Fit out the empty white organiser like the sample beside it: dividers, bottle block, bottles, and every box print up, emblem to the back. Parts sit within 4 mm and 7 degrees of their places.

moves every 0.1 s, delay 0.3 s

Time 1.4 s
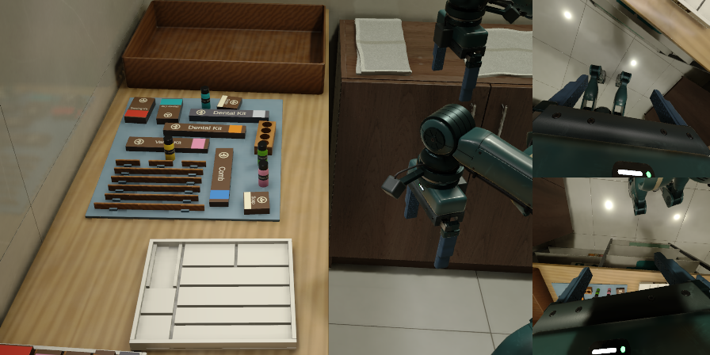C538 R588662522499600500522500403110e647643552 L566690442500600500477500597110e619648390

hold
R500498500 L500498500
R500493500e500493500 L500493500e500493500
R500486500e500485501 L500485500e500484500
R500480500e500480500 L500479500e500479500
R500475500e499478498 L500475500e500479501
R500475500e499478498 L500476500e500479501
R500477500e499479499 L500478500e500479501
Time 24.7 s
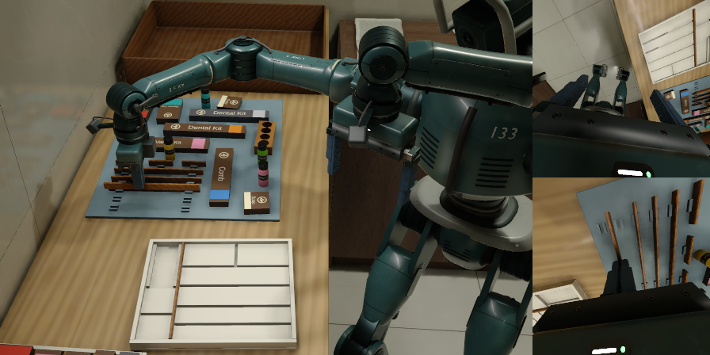C538 R431727522499600501503499600004e486676573 L538659439500600500420500560110e612617433

R526500454500500499500e491499479
R526500454e491501475
R526500453500499499500e491500473
R526500453
R526500453499499499500
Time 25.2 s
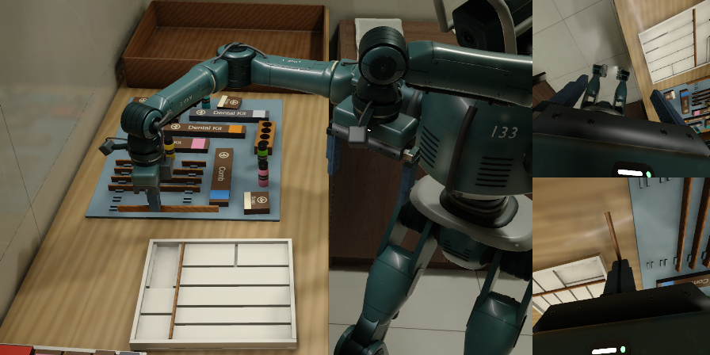C538 R444726498500600501502499600004e482676562 L538659439500600500420500560110e612617433

R527501453
R526500454500500499500
R526500453500500499500
R526500453500499499500
R526500454
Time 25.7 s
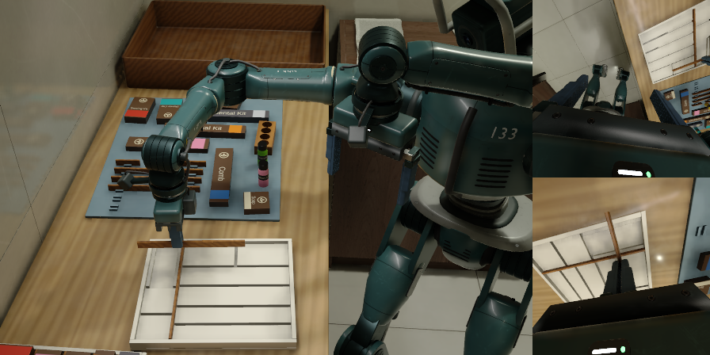C538 R459726471502600501500499600004e479676543 L538659439500600500420500560110e612617433

R526500454
R524500457499499499500
R521502462
R515508474
R509513485
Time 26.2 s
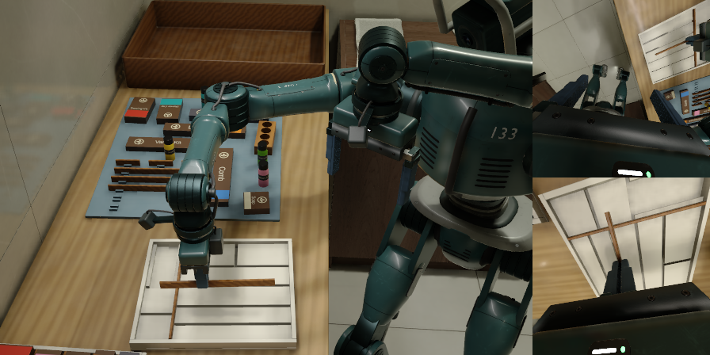C538 R473726445503600501499499600004e481677520 L538659439500600500420500560110e612617433

R504512493
R500508498
R500504500
hold
R500500500
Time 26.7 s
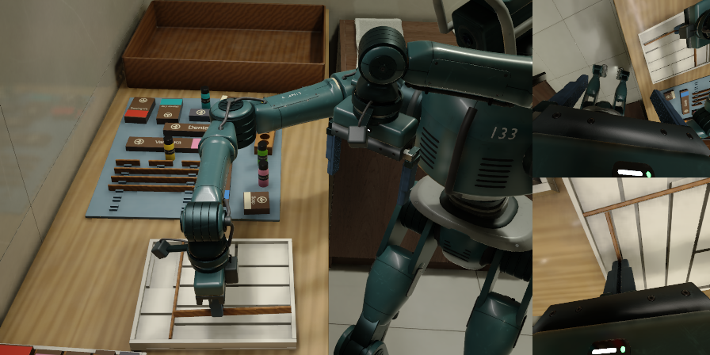C538 R478731437503600500499500600004e484679512 L538659439500600500420500560110e612617433

hold
hold
R500500500
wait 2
R500502500
R501504500
R501506500
R500505500
R499504500
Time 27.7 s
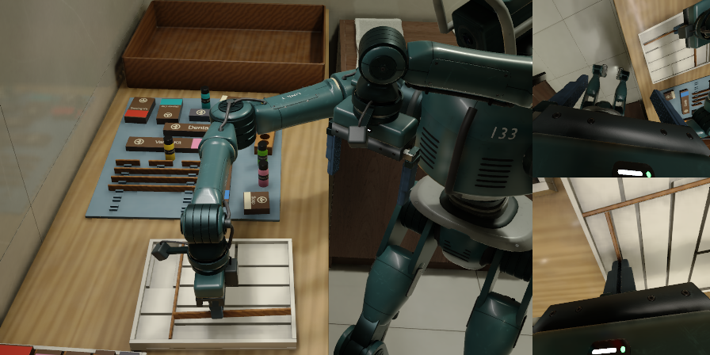C538 R478732437503600500499500600004e484679512 L538659439500600500420500560110e612617433

R498504500e500499499
R499505500e500499499
R500506500e500501501
R501507500500500502500
R500506500500500503500
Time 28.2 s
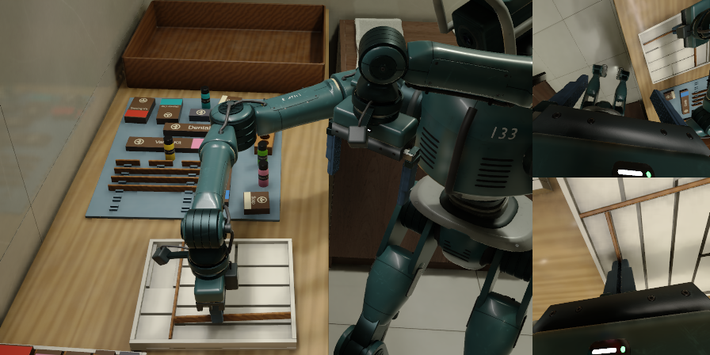C538 R477734437503600500499500600004e484680512 L538659439500600500420500560110e612617433

R500505500500500503500
R500505500
hold
hold
hold
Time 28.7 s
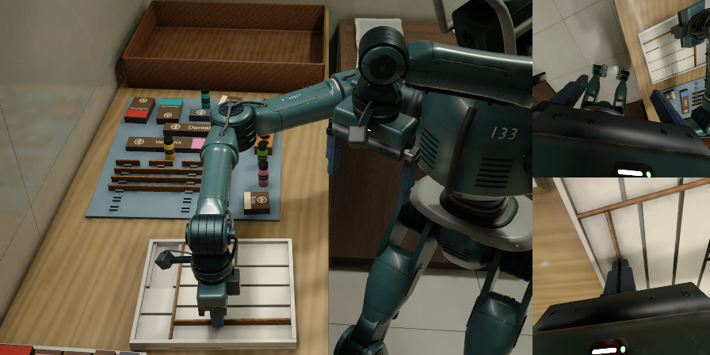C538 R478738437500600500499500600004e484681512 L538659439500600500420500560110e612617433

R501500500500500500512
hold
hold
hold
hold
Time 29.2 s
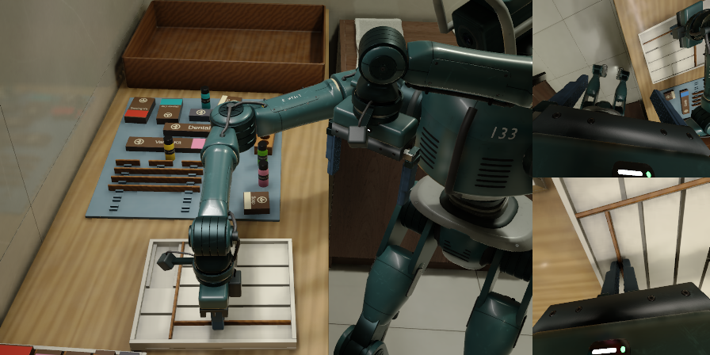C538 R478738437499600500499500600016e484681512 L538659439500600500420500560110e612617433

hold
hold
R500497500
R500493500
R499483501
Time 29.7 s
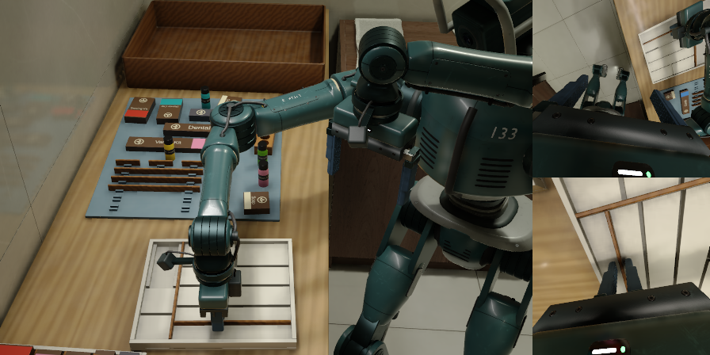C538 R478738437499600500499500600016e484681512 L538659439500600500420500560110e612617433

R498475503500500500503
R495475510
R491481519
R485489529
R480496539
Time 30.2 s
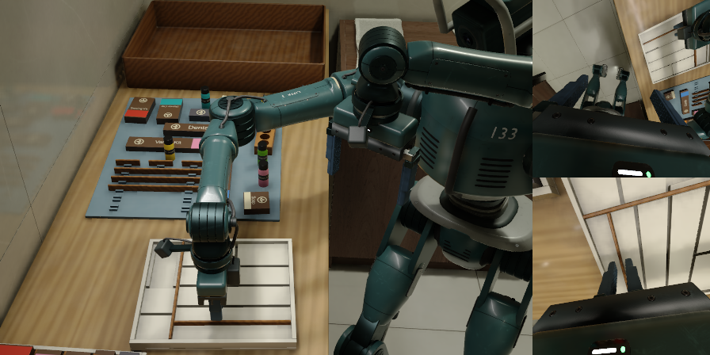C538 R477728439499600500499500600019e483677514 L538659439500600500420500560110e612617433

R478499543
R476500546500501500500
R476500546
R477500546
R477500546
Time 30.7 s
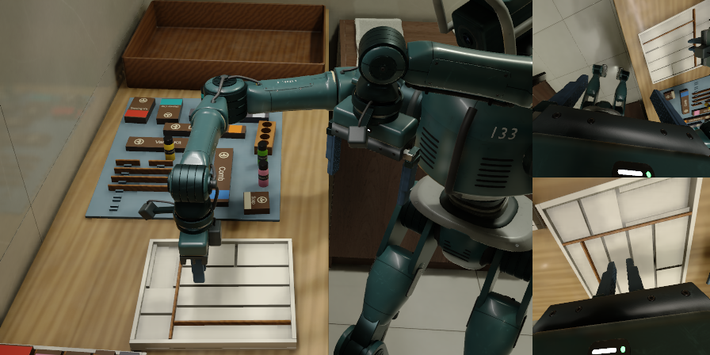C538 R466725460499600500499500600019e479676535 L538659439500600500420500560110e612617433

R476500547501501500500
R476500546
R476500546
R476501546
R476501547500501500500
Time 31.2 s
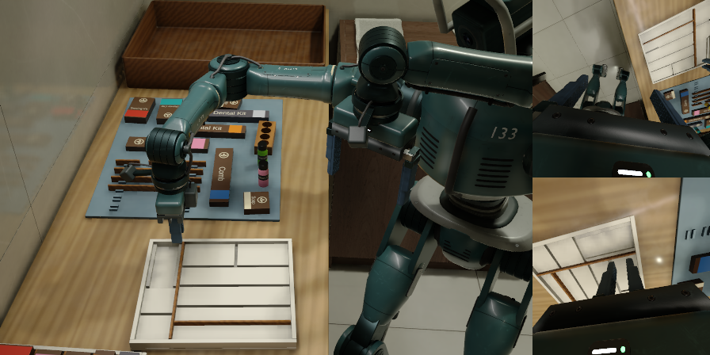C538 R453725486499600500500500600019e481676556 L538659439500600500420500560110e612617433

R477500546
R476499546
R476500545
R477500544
R479500541500501500500
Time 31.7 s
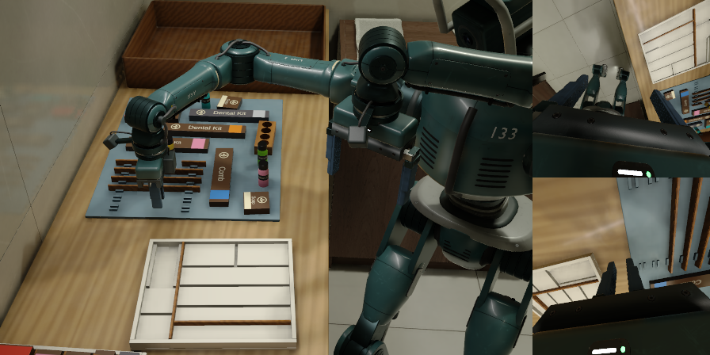C538 R440726513500600500501500600019e486676572 L538659439500600500420500560110e612617433

R482501536
R487503525
R492505515
R496506507
R499507502
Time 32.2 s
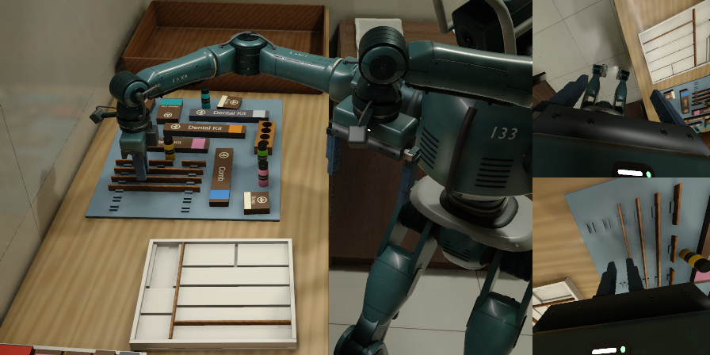C538 R429726533500600500502500600019e489675578 L538659439500600500420500560110e612617433

hold
hold
hold
hold
hold
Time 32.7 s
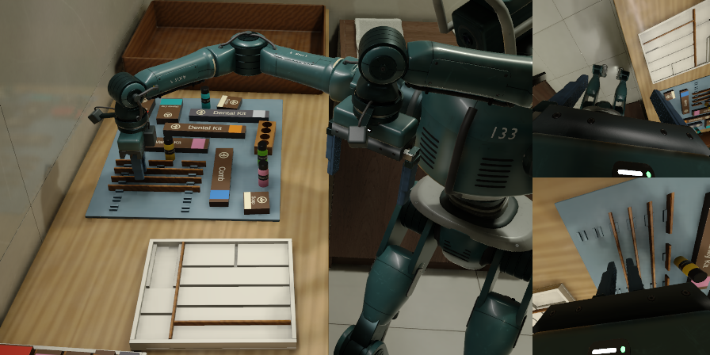C538 R428729535500600501502499600019e490676579 L538659439500600500420500560110e612617433

hold
R500502500
R500505500
R500510500
R500514499
R500517499
R500516500
R500511500
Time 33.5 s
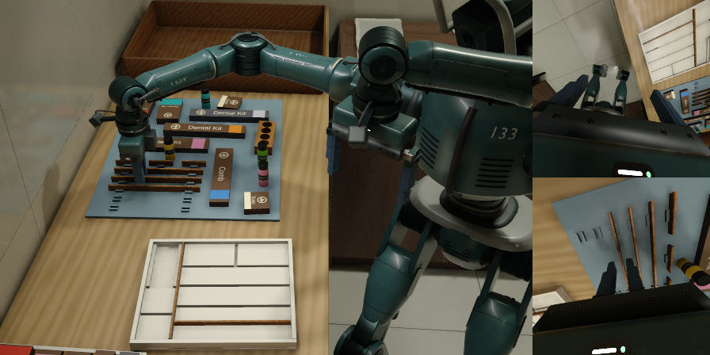C538 R428733535500600501502499600019e490676579 L538659439500600500420500560110e612617433

R500506500
R500503500
hold
R500500500
R500500500500500500481
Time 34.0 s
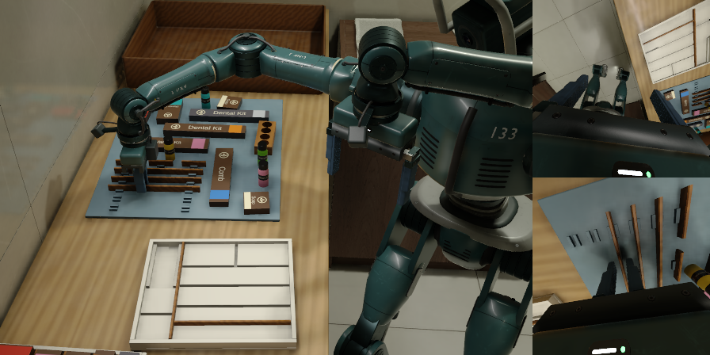C538 R428738535500600501502499600019e489677578 L538659439500600500420500560110e612617433

hold
hold
hold
hold
hold
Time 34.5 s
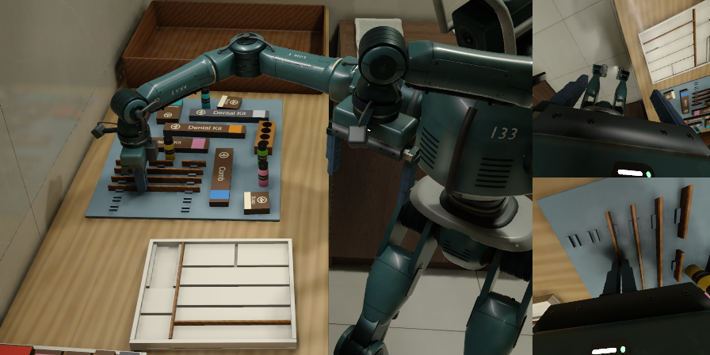C538 R428738535500600501502499600004e489677578 L538659439500600500420500560110e612617433

R500496500
R500491500
R501482499
R502475497
R506476490
R511481481
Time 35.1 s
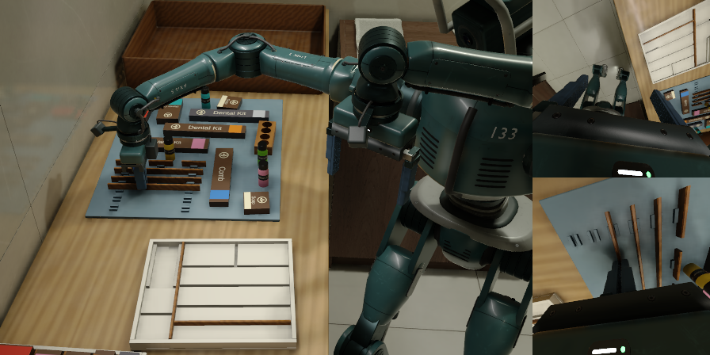C538 R428735535500600501502499600004e490676579 L538659439500600500420500560110e612617433

R517490471
R522497461500499499500
R525500456e492498485 Le501500500
R526500455
R526499454500500499500
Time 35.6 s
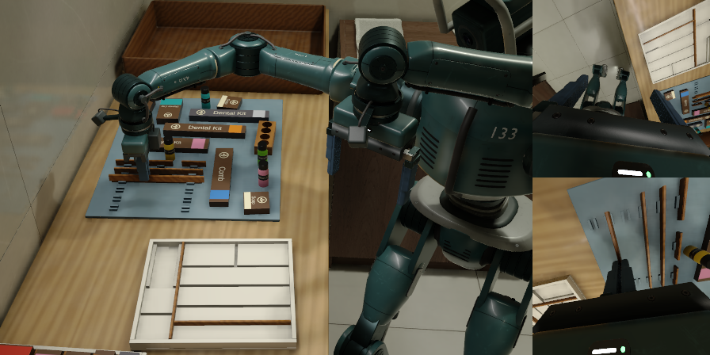C538 R434726524500600501502499600004e488676576 L538659439500600500420500560110e612617433

R527501454500499498500
R527501455
R526500455
R526500454500500499500
R527500454500499499500
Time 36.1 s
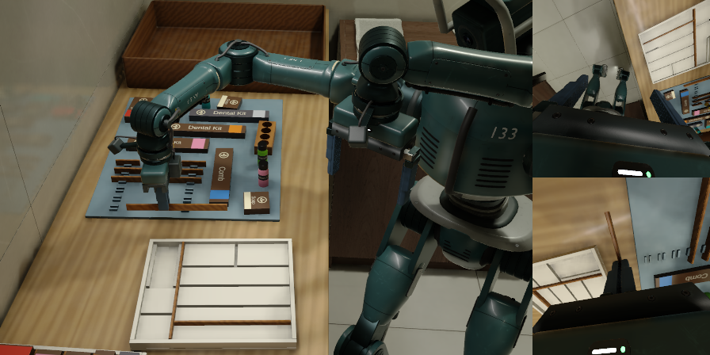C538 R449726499501600501501499600004e483676563 L538659439500600500420500560110e612617433

R526500455e494498465
R526500454499499499500e496498463
R526500454e498499461
R526501455500500499500
R524500459
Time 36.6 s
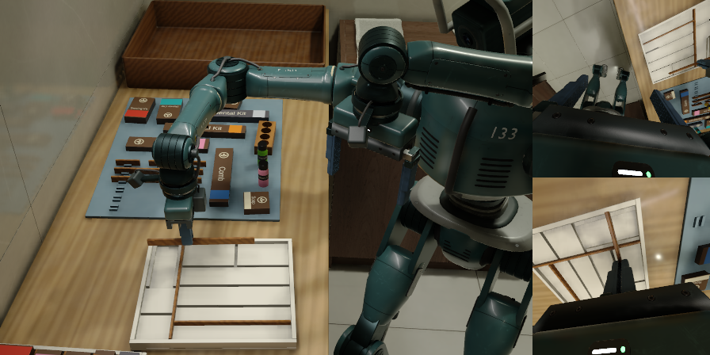C538 R464726473502600501500499600004e479676544 L538659439500600500420500560110e612617433

R521502464
R515508474
R508513485499499499500
R503512494
R501508499500500500500
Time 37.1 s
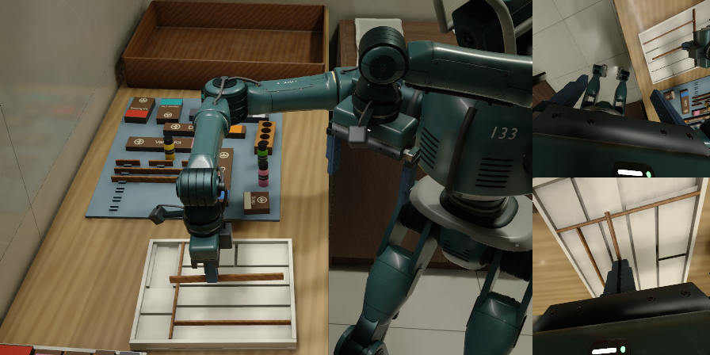C538 R477726450503600501499499600004e480676524 L538659439500600500420500560110e612617433

R500504500
hold
R500500500
hold
hold
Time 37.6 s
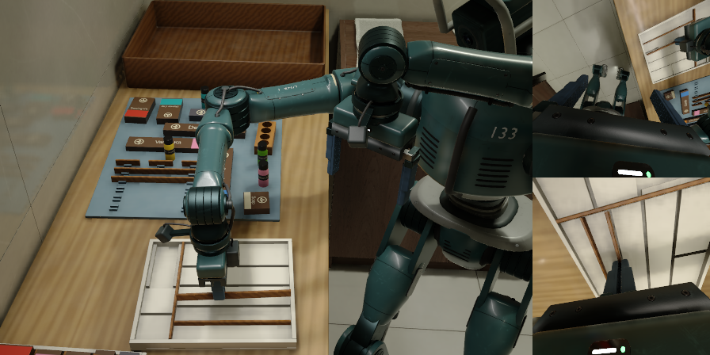C538 R478731448504600500499500600004e480678523 L538659439500600500420500560110e612617433

R500502500
R500505500
R500506500
R499505500
R499504500
R499504500
R499505500
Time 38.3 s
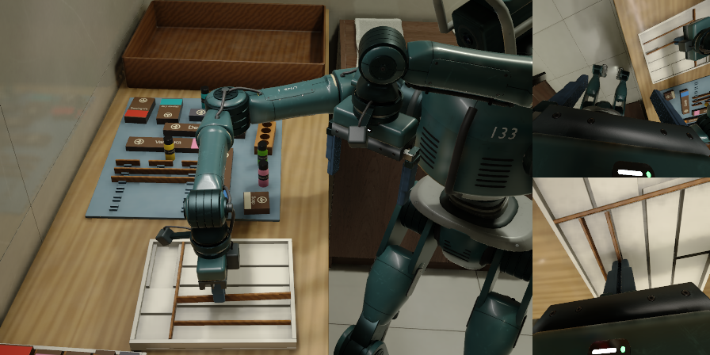C538 R478733448504600500499500600004e481679523 L538659439500600500420500560110e612617433

R499506500500500501500
R500507500500500502500
R501507500500500503500
R501505500500500503500
R500504500
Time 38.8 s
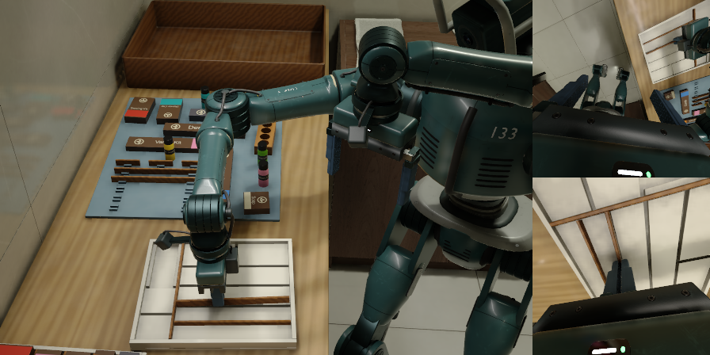C538 R477736448503600500499500600004e481680523 L538659439500600500420500560110e612617433

hold
hold
hold
R500501500500500500512
hold
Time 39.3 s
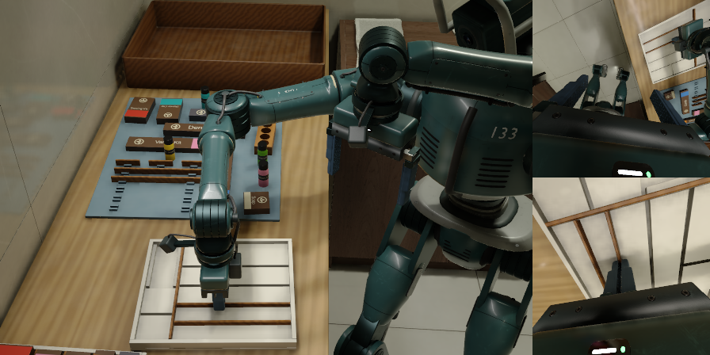C538 R478738448500600500499500600004e481681523 L538659439500600500420500560110e612617433

hold
hold
hold
hold
hold
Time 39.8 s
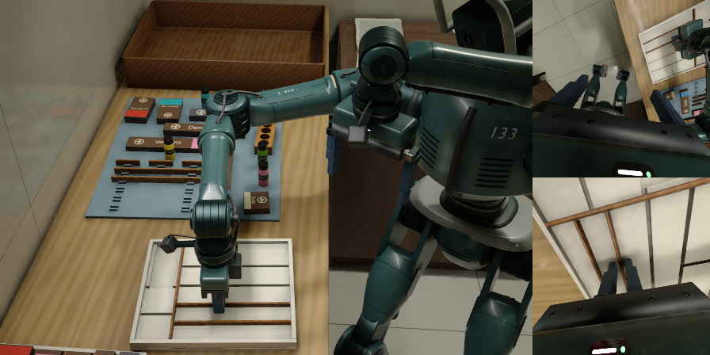C538 R478738448500600500499500600016e481681523 L538659439500600500420500560110e612617433

hold
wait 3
R500497500
R500492500
R500483501
R499476503500500500503
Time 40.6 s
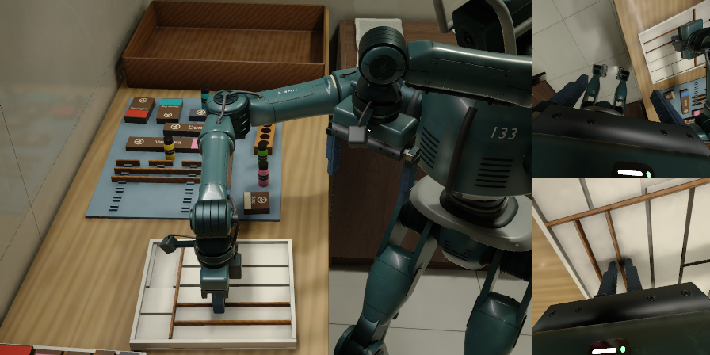C538 R478738448500600500499500600016e481681523 L538659439500600500420500560110e612617433

R495475509
R491479517
R485488528
R481495538
R478499542500501500500
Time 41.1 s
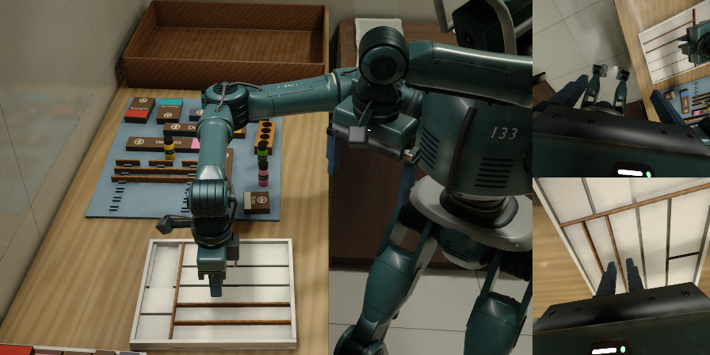C538 R476727452500600500499500600019e480676527 L538659439500600500420500560110e612617433

R476500545
R476500546
R477500545
R477500545
R476500545501501500500
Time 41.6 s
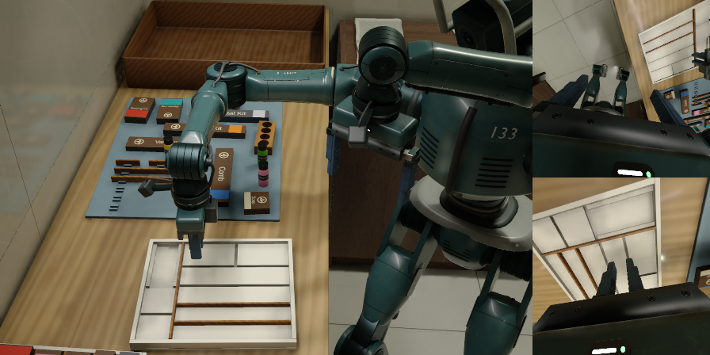C538 R463725475500600500500500600019e479676549 L538659439500600500420500560110e612617433

R476501545
R477501545
R476500546
R476499545500501500500
R476500545
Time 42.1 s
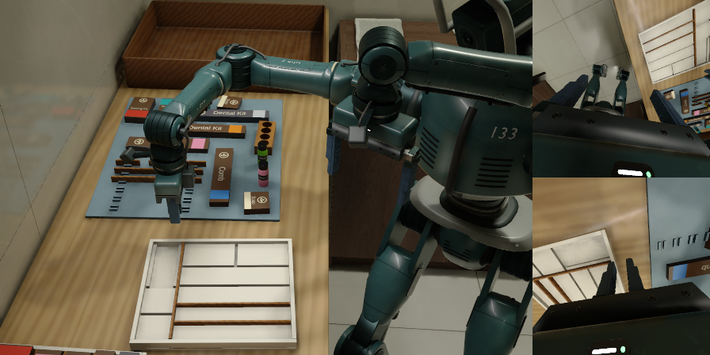C538 R451726501500600501501499600019e484676568 L538659439500600500420500560110e612617433

R476501546
R476500545
R477500544500501501500
R479500540
R482500534
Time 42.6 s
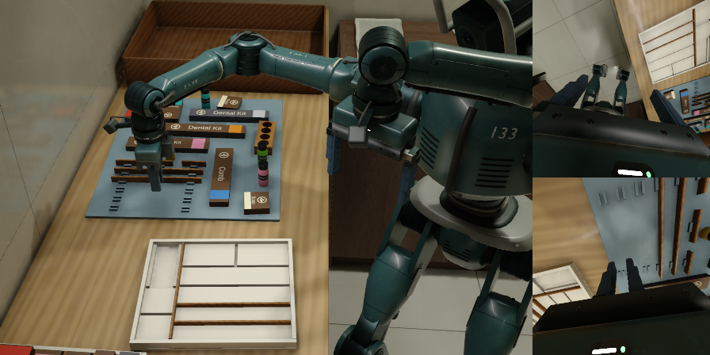C538 R437726526500600501501499600019e490675579 L538659439500600500420500560110e612617433

R487503524
R493506514
R497507506
R499506502
R500504500
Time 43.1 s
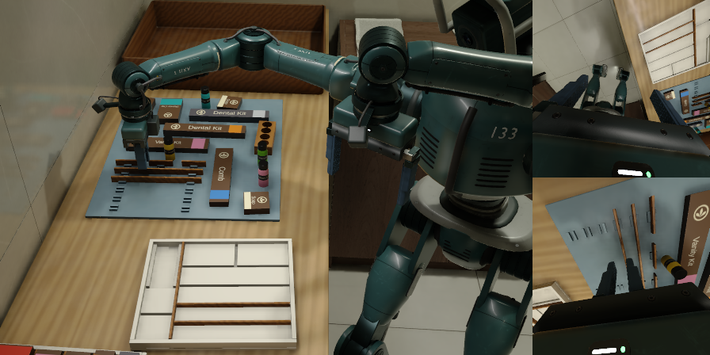C538 R429727543500600501502499600019e492675583 L538659439500600500420500560110e612617433

hold
hold
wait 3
R500502500
R500504500
R500510500
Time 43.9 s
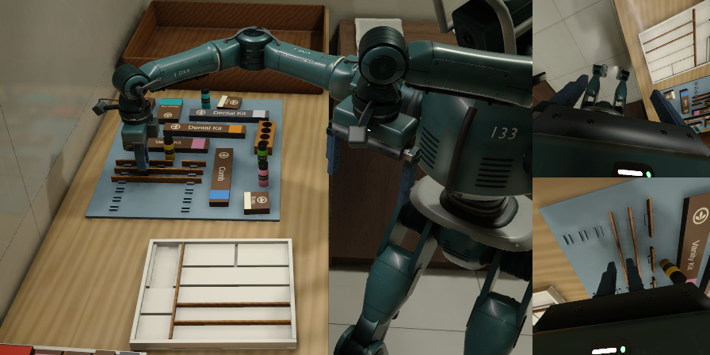C538 R429729543499600501502499600019e493675583 L538659439500600500420500560110e612617433

R500515499
R500517499
R500516500
R500511500
R500506500
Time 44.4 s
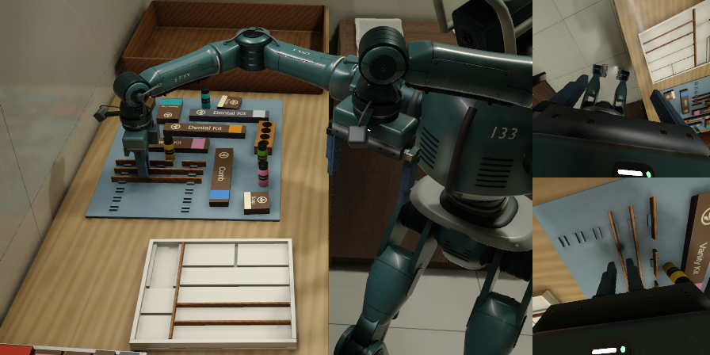C538 R429735543500600501502499600019e492675583 L538659439500600500420500560110e612617433

R500503500
hold
hold
R500500500500500500481
hold
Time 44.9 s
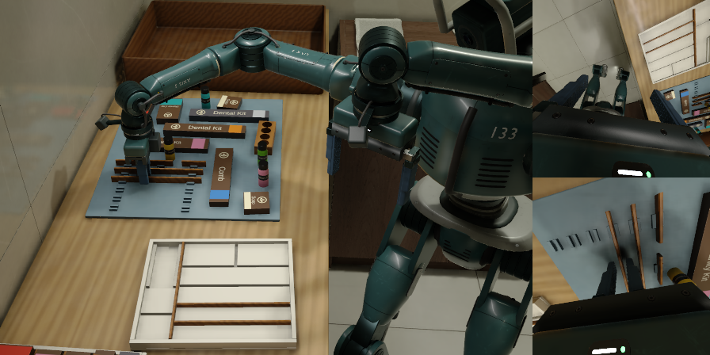C538 R429738543499600501502499600019e492675583 L538659439500600500420500560110e612617433

hold
hold
hold
hold
hold
hold
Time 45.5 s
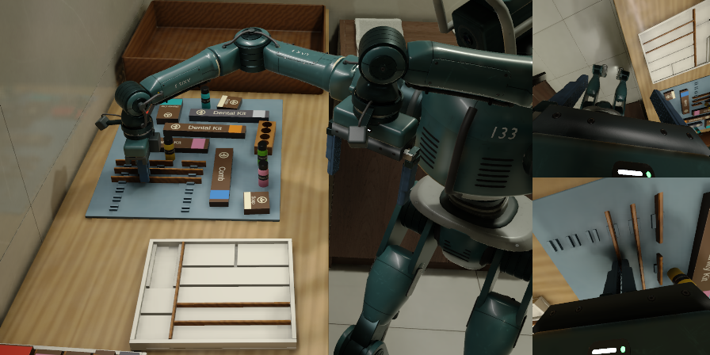C538 R429738543499600501502499600004e492675583 L538659439500600500420500560110e612617433

R500496500
R500492500
R500484499
R501476498
R506475492
R510480484
R516489473500500499500
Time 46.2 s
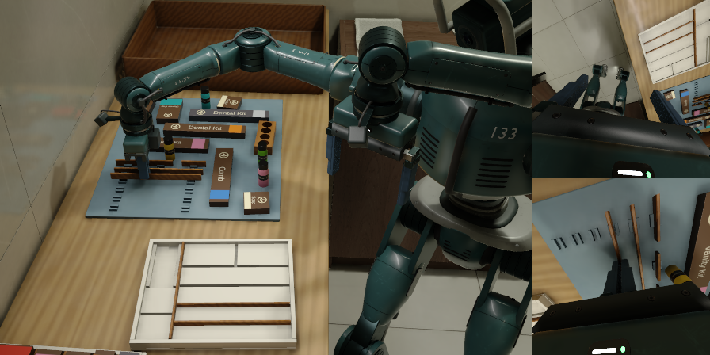C538 R429733543499600501502499600004e492675583 L538659439500600500420500560110e612617433

R521496464500499499500
R525500459500499499500
R527500456
R527500456500500499500
R527501456500499498500
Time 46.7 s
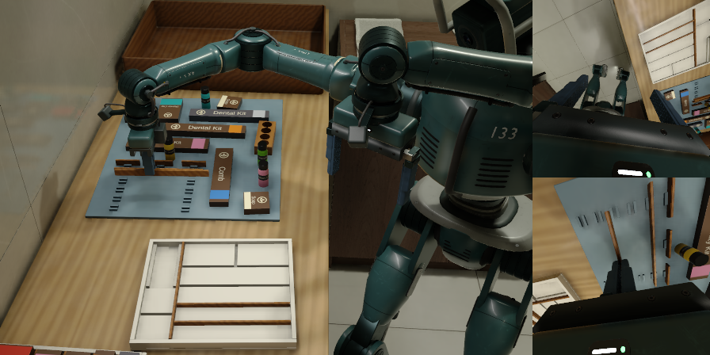C538 R437726529500600501501499600004e491675580 L538659439500600500420500560110e612617433

R526501456
R527500456
R527500456e489501474
R526500456500499499500e489499470
R526499455
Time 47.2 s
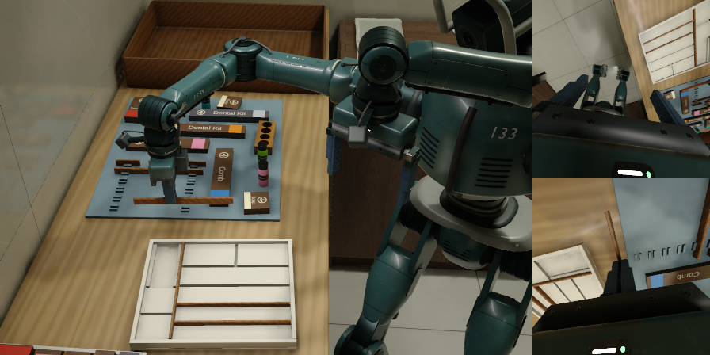C538 R452726504502600501501499600004e485677569 L538659439500600500420500560110e612617433

R526500456
R526500457499500499500
R526500457
R524501460500499499500
R520502467500499499500
